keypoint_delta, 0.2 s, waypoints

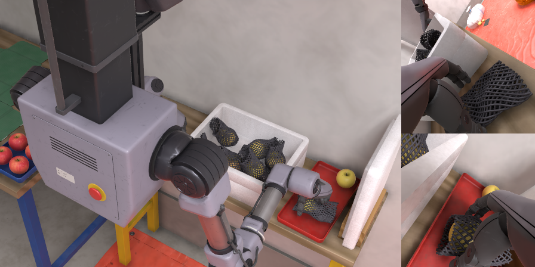R 378 1340 1117, 0 100 0, 64 0 77, 80, tips 15 -1 125, 25 94 125, 5 94 125, -11 40 66, -27 38 60. L -46 1335 1381, 16 97 20, -79 0 61, 82, tips 15 2 124, 25 -95 126, 5 -95 126, -11 -40 66, -27 -38 59. Base. Camera 1376, 2 69 73, 100 -3 0

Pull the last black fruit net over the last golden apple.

R500500500505500506495500494t500505500i500494500m500495500r500500501l500500500 L500500500503500497496500503t500500500i500500500m500500500r500500500l500500500
